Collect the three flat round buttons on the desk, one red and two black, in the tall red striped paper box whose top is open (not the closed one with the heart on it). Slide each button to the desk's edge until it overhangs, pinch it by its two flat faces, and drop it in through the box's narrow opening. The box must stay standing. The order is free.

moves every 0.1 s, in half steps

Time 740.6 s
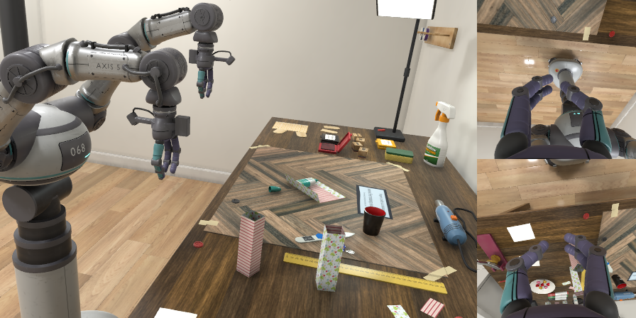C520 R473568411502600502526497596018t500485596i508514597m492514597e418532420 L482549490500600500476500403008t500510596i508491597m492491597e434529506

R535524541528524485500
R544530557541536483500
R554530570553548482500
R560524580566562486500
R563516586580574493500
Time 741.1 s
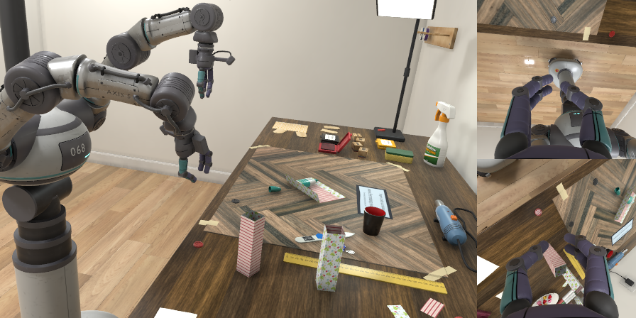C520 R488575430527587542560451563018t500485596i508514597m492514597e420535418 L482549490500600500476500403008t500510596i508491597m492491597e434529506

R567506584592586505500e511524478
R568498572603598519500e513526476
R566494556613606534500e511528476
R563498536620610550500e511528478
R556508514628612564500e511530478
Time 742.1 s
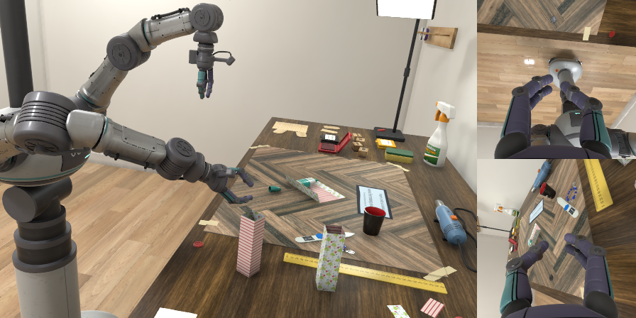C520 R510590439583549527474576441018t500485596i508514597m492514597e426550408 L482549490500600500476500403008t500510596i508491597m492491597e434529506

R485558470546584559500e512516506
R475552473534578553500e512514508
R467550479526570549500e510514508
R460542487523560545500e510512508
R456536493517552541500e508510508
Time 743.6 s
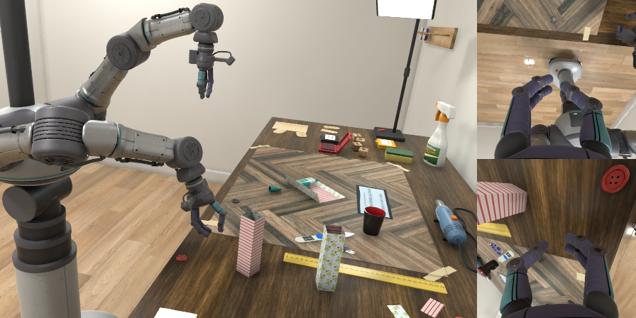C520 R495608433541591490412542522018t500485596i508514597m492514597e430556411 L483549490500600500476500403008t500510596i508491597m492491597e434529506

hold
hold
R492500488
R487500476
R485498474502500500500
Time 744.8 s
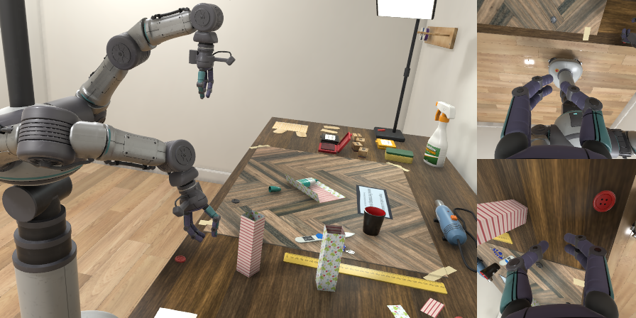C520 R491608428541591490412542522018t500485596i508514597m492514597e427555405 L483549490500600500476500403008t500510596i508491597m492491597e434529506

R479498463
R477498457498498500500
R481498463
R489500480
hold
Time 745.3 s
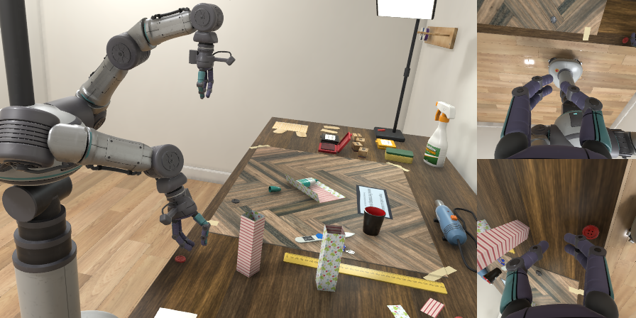C520 R487608419541591490412542521018t500485596i508514597m492514597e422554399 L483549490500600500476500403008t500510596i508491597m492491597e434529506

hold
hold
R500502500500502500500
R502506498
R504508498
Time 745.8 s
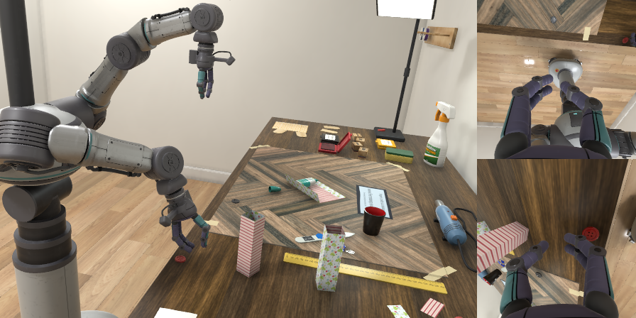C520 R487609419541591490412542522018t500485596i508514597m492514597e422554399 L483549490500600500476500403008t500510596i508491597m492491597e434529506

R502510498
R502512498
R502512498
R504510500
R502510500
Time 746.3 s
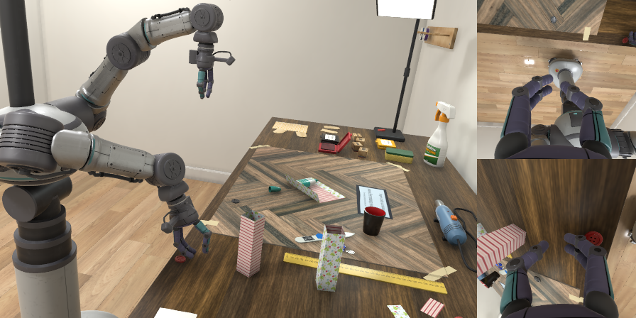C520 R488612419541591490412542521018t500485596i508514597m492514597e423556399 L483549490500600500476500403008t500510596i508491597m492491597e434529506

R500510500
R498512500
R500512500
R500512500
R500510500
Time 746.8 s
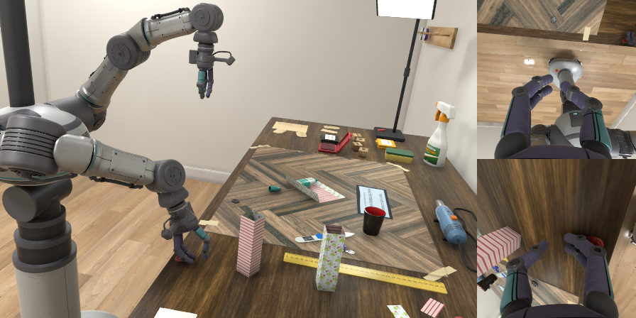C520 R488615418541591490412542521018t500485596i508514597m492514597e424557399 L483549490500600500476500403008t500510596i508491597m492491597e434529506

R500510500
R500510500
R500512500
R500498500
Ri500503502m500503502
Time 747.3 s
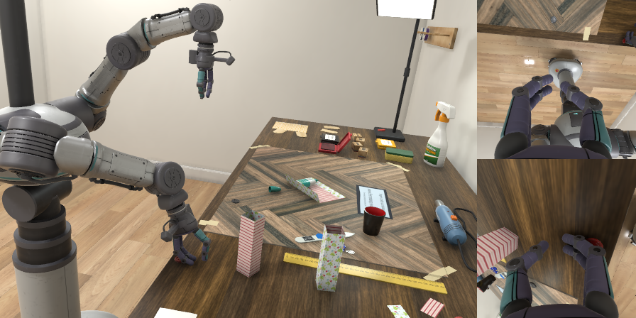C520 R488616419541591490412542521016t500485596i508513596m492513596e424557399 L483549490500600500476500403008t500510596i508491597m492491597e434529506

Ri500503501m500503501
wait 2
R500500500
R496500502
R488498504502502500500m500502501
R482496505i500502501
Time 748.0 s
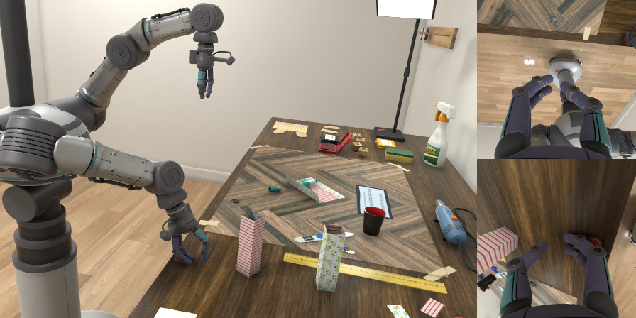C520 R487616419541591490412542522017t500485596i508514597m492514597e424557399 L483549490500600500476500403008t500510596i508491597m492491597e434529506

R482498505
R484500505i500500499
R488500504i500499500m500500499
R492496502
R496488500
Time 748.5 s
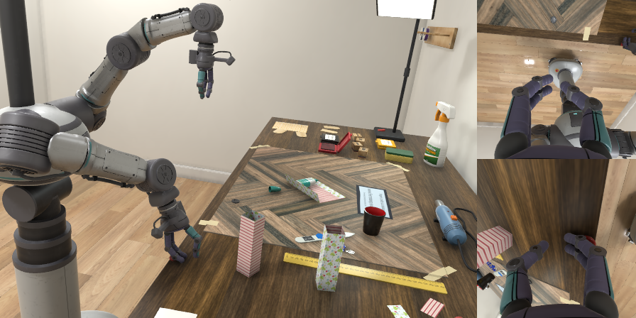C520 R483615420541591490412542523018t500485596i508514597m492515597e422555397 L483549490500600500476500403008t500510596i508491597m492491597e434529506

R492484502498500498500
R478484505498500492500
R464488509496500486500
R454496511495500482500
R458508511495500482500
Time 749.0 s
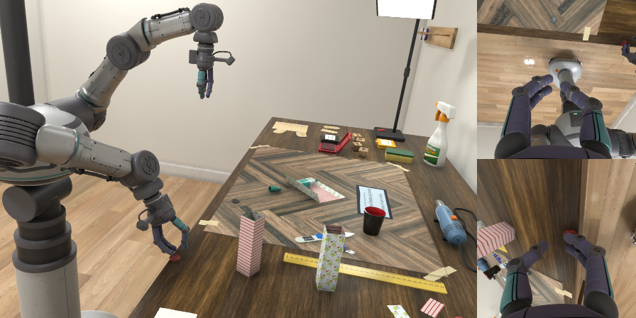C520 R477612421549586487416550521018t500485596i508514597m492515596e417551394 L483549490500600500476500403008t500510596i508491597m492491597e434529506

R474522507497500484500
R490528504498500486500
hold
R498504500
hold
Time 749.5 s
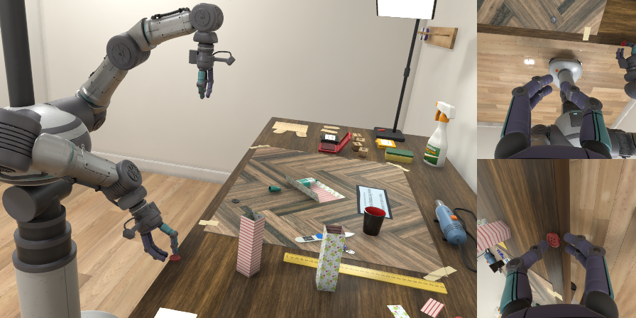C520 R473616422557581486422559520018t500485596i508514597m492515596e417553393 L483549490500600500476500403008t500510596i508491597m492491597e434529506

R500500500
R502504500498498496500
R502510500494498486500
R502514498493498480500
R504514500
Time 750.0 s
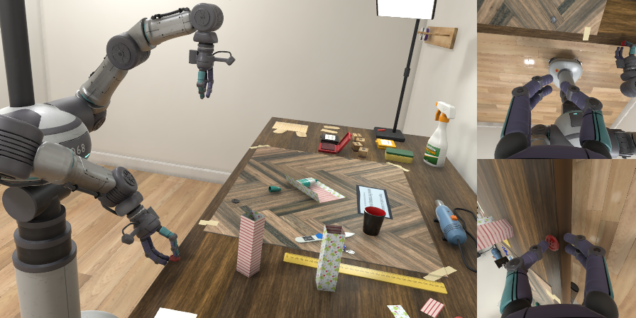C520 R474619422565575484427567517018t500485596i508514597m492515596e417556392 L483549490500600500476500403008t500510596i508491597m492491597e434529506

R502510500498500494500
R498504500498500494500
R494502500498500490500
R492502502496500488500
R492502502496500486500
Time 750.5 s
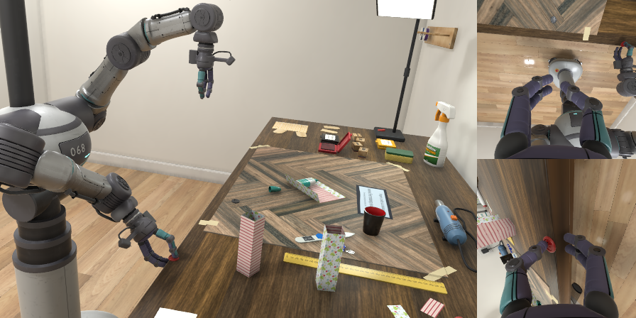C520 R473620422571569483433573515019t500484596i508514597m492515596e418558391 L483549490500600500476500403008t500510596i508491597m492491597e434529506

R494502502496500488500t500502500
R494502502498500490500
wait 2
Rt500502499
Ri500496499m500498500
Rt500501500i500494500m500496501
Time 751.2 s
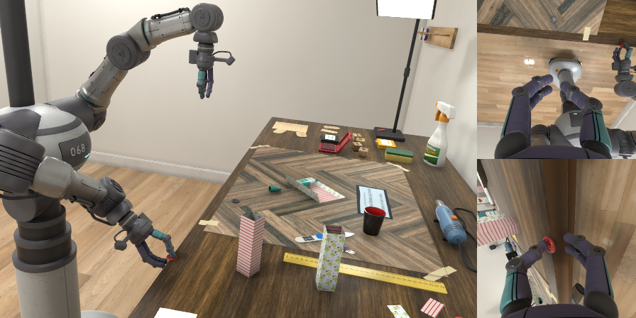C520 R472620423574564482437577515018t500484596i508513597m492514596e418560391 L483549490500600500476500403008t500510596i508491597m492491597e434529506

hold
Ri500495500m500495500
Ri500494500m500494500
Ri500494500m500494500
Ri500494500m500494500
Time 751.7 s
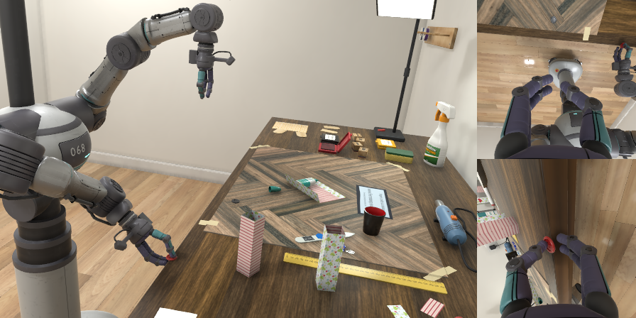C520 R472620423574564482437577515011t500484597i508505597m492507597e418560391 L482549490500600500476500403008t500510596i508491597m492491597e434529506

Rm500494499
Rt500506498i500497498m500497498
Rt500509497i500496497m500496497
Rm500498498
Rt500508498i500496498m500498499
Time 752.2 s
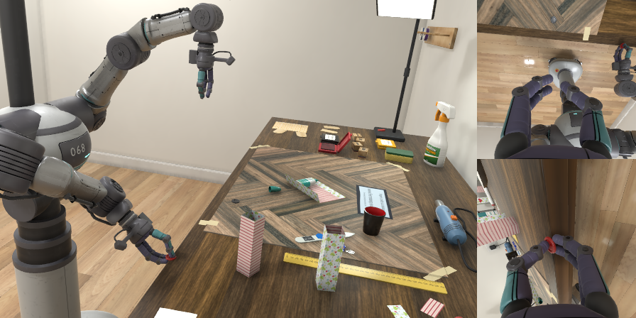C520 R472620423575564482437577515004t500486596i508501596m492502595e418560391 L482549490500600500476500403008t500510596i508491597m492491597e434529506

Rt500508498i500495498m500497499
Rt500509497m500495498
R500500500t500510496i500494497
R500498500t500511496i500493496m500494497
R500496500t500512496i500492496m500493497
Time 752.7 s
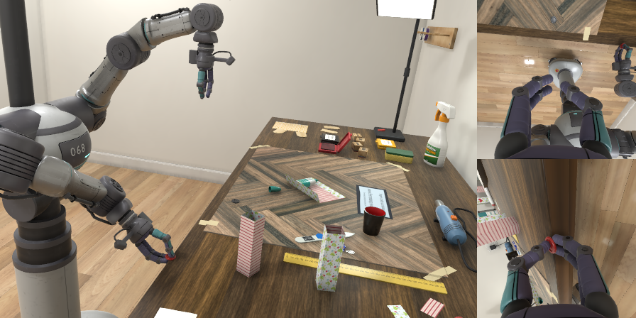C520 R472619423575564482437577515002t500488595i508501596m492501595e418560391 L482549490500600500476500403008t500510596i508491597m492491597e434529506

R498492500t500512495i500491496m500493496
R498492500t500512495m500492496
Rt500512495
hold
Rt500513494m500494497
hold
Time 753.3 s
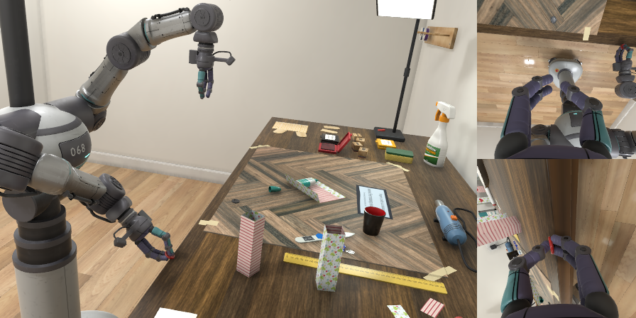C520 R472618423574564482437577515000t500488596i508499595m492500594e417559390 L483549490500600500476500403008t500510596i508491597m492491597e434529506

R502492500496500500500t500510496i500496498m500496498
R504476500490496504500t500508497i500498499m500497499
R508462500482494507500t500506498i500499500m500498500
R512456500474490509500t500505498i500499500m500499500
R518456501470488511500t500504498
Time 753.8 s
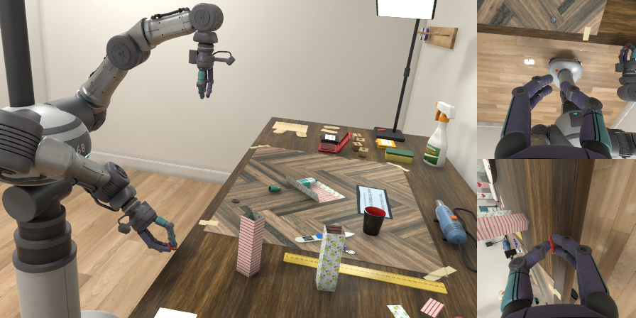C520 R474612423573565477434575502001t500488596i508500596m492501595e417553394 L483549490500600500476500403008t500510596i508491597m492491597e434529506

R524460499468488513500t500503499
R528462499468488513500
R530462499468488513500
R530464499468488513500
R530466497468488513500
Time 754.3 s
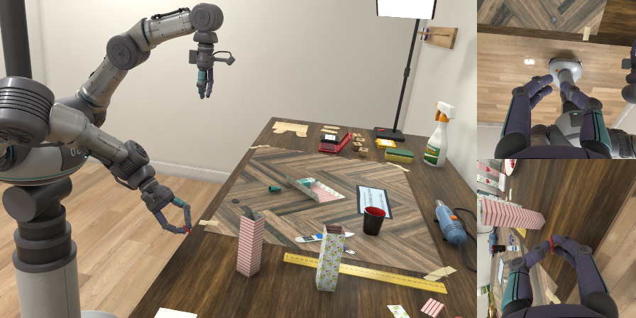C520 R481601422568565465427563474001t500488596i508500596m492501595e419544403 L483549490500600500476500403008t500510596i508491597m492491597e434529506

R530466497468488511500
R530464499468488511500
R530464499468488513500
R532466499468488513500i500499500
R532466499468488513500t500503499
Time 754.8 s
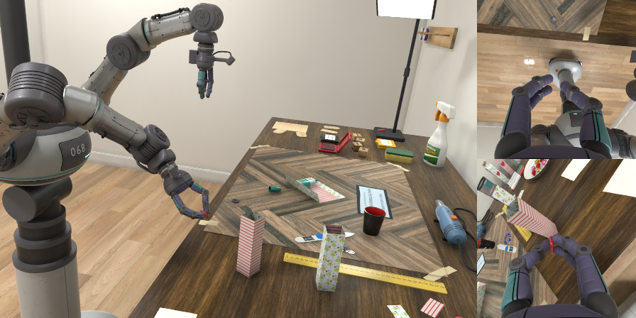C520 R489592421565561454425543450001t500488596i508501597m492501595e422540412 L483549490500600500476500403008t500510596i508491597m492491597e434529506

R532466499468488511500
R532468497468488511500
R534470497468488513500
R536470497468488513500
R538474497470488513500
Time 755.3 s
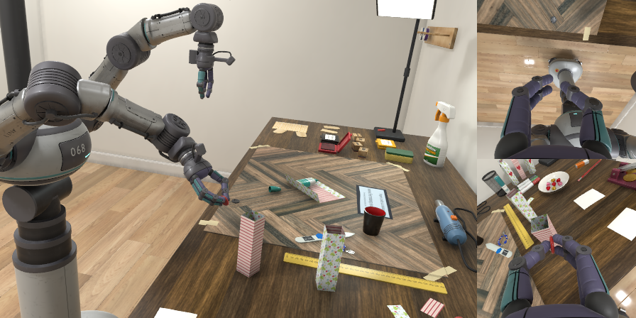C520 R498584420564553444428516433001t500488596i508501597m492501595e425540420 L483549490500600500476500403008t500510596i508491597m492491597e434529506

R538478497470488511500
R538484497470490511500
R532492499474492509500
R518496499
hold
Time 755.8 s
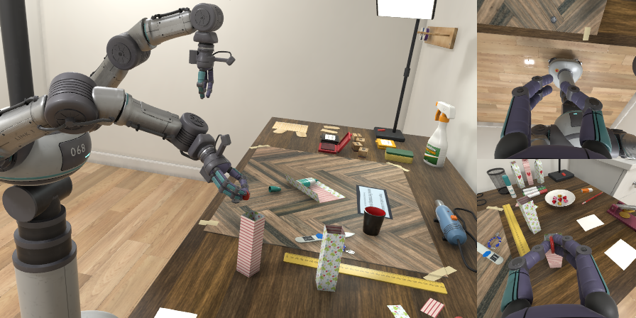C520 R507580420564545438433494426001t500488596i508501597m492501595e430545426 L483549490500600500476500403008t500510596i508491597m492491597e434529506

R500500500500498500500
hold
R498500500500500500500
hold
R504500496
R514506486
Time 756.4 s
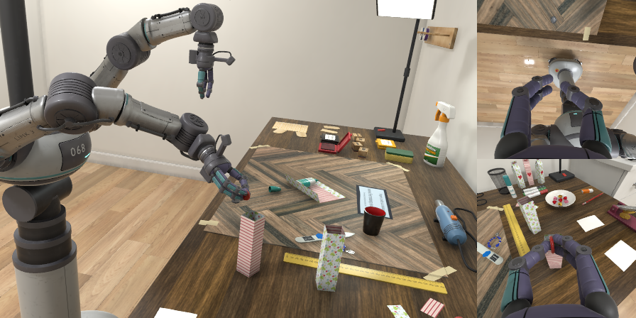C520 R507580420565545439433494426001t500488596i508501597m492501595e430546426 L483549490500600500476500403008t500510596i508491597m492491597e434529506

R521512481500502502500
R521516481
R516516487500500500500
R508512492
R502506498t500502499m500499499
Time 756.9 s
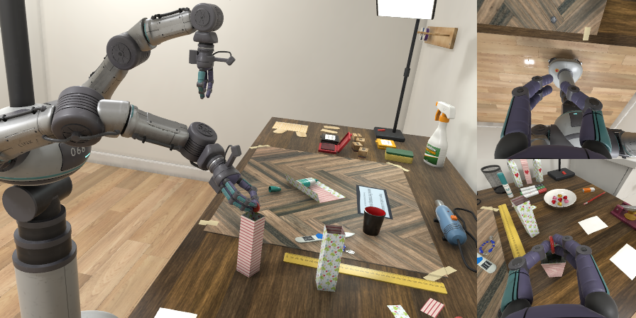C520 R511584415564546438433494426001t500488596i508501597m492501595e432551426 L483549490500600500476500403008t500510596i508491597m492491597e434529506

Rt500501500i500499500m500499500
Rt500499500i500501500m500501500
hold
R498500500t500499500i500502500m500502500
Rt500499500i500502500m500502500
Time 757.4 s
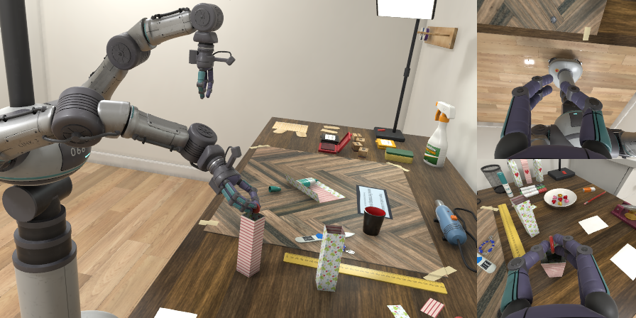C520 R511585415564545438433494426004t500487596i508502597m492502595e432551426 L483549490500600500476500403008t500510596i508491597m492491597e434529506

Rt500496500i500505500m500506501
Rt500497500i500508500m500508501
Rt500499500i500508500m500507501
Rt500501500m500505501
Rt500502500
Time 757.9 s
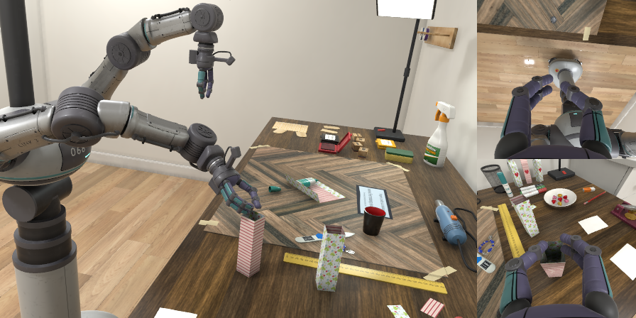C520 R511585415564545438433494426014t500484596i508510597m492510597e432551426 L483549490500600500476500403008t500510596i508491597m492491597e434529506

Rt500503500
Rm500501500
hold
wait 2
Le504498512
Le507498522
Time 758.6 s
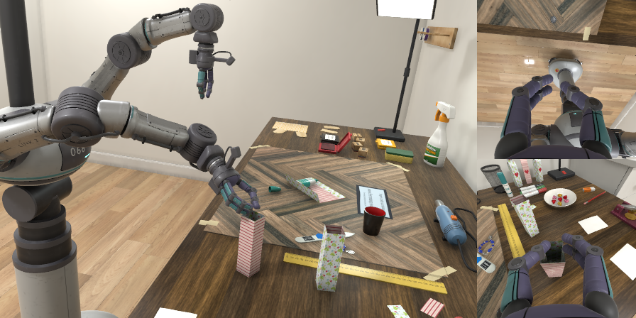C520 R511585415564546438433494426013t500487596i508511597m492512597e432551426 L483549490500600500476500403008t500510596i508491597m492491597e434529507

Le509500524
Le511502522
Le511504522
Le513506520
Le513508518
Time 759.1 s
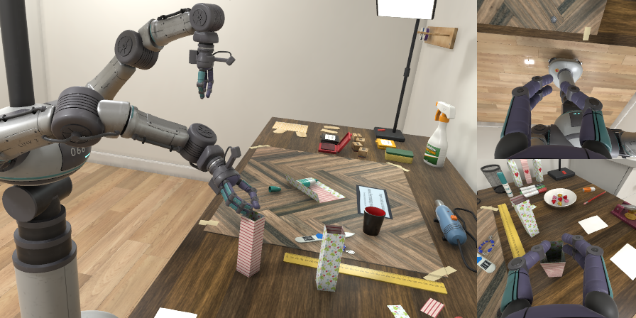C520 R511585415564546438433494426013t500487596i508511597m492512597e432551426 L483549490500600500476500403008t500510596i508491597m492491597e437529513

Le515510516
Le515510516
Le516512514
Le516514512
R500496500502500500500t500498500i500502500m500502500 L502504496500502498500e516514512
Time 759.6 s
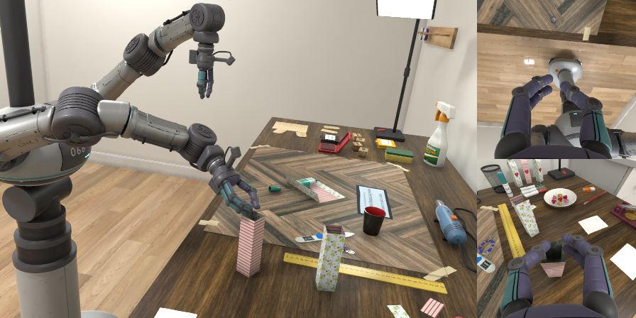C520 R511585415564546438433494426013t500487596i508512597m492512597e432551426 L483549490500600500476500403008t500510596i508491597m492491597e441532517

R496482502506504498500i500503500m500503500 L513522482498506486500e509506520
R490470502514508496500t500498500 L523542469497512474500e503502526
R480472501522510495500 L529554461497516468500e503502524
R470480503528514493500 L531558457495516466500e505504520
R466488505530516493500 L533558455495516466500e508508512
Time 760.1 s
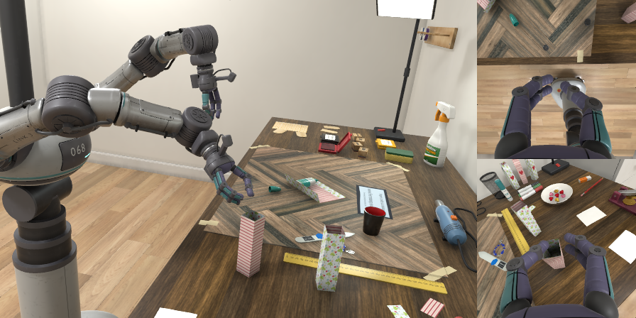C520 R507579416561554441427510433018t500485596i508514597m492514597e430546423 L490561481525597496466505406008t500510596i508491597m492491597e443534523

R464494505532516493500 L535560457495516464500e510512504
R462498503532516493500 L535560457495516464500e510512500
R462500505532516493500 L533558457495516464500e512512494
R462500505532516493500 L533558457497516464500e514514488
R464504505532516493500 L535560457497516464500
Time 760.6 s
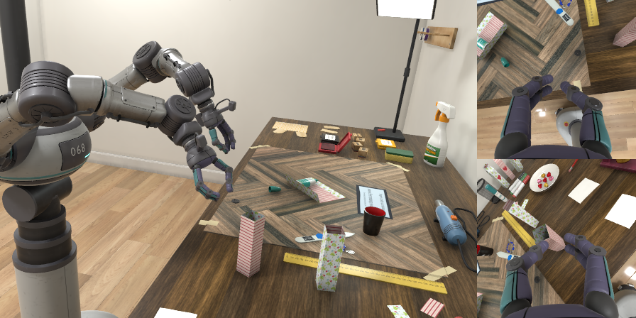C520 R497579418557566451419532450018t500485596i508514597m492514597e424540416 L500577469554583487455515412008t500510596i508491597m492491597e446537522

R464508503532516493500 L535560457495516466500
R464508503530516493500 L533560457495516466500
R464512505530516493500 L533560457495516464500
R466514505532516493500 L535560457495516464500e515534458
R468516503532516495500 L535560455495516466500e523552465
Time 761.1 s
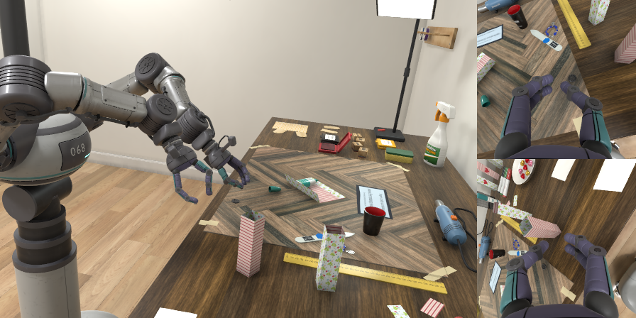C520 R487582419555575463417549475018t500485596i508514597m492514597e418537408 L509593458574562475449527418008t500510596i508491597m492491597e450543513

R468518503532516493500 L535560455497516468500e531572473
R470520503532516493500 L535560455497512476500e531586475
R470520503532516493500 L535556457498506486500e523590469
R470520503530516493500 L531548463e509576466
R474518503526514495500 L523536475
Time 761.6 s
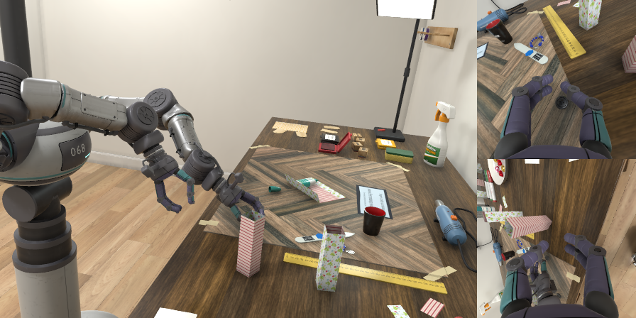C520 R479588420556580477418558502018t500485596i508514597m492514597e412538400 L518608447580551468448533421008t500510596i508491597m492491597e456564505

R484512501516508497500 L510518486
hold
hold
L500502502
L504518506
L506532508500500498500
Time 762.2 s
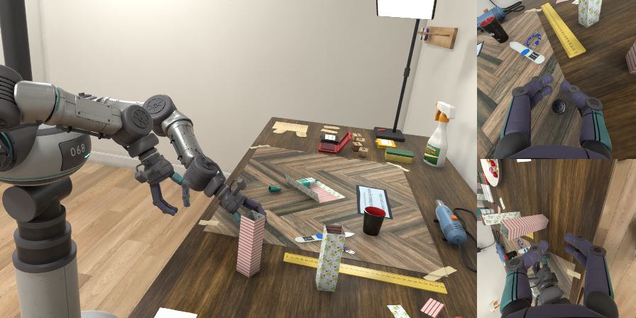C520 R478589420556580480419558507018t500485596i508514597m492514597e410539398 L519611446580550468448533421008t500510596i508491597m492491597e456568502

L506530508
L504522506
L496510508500500502500
L484504509502500506500
L474500513504500510500
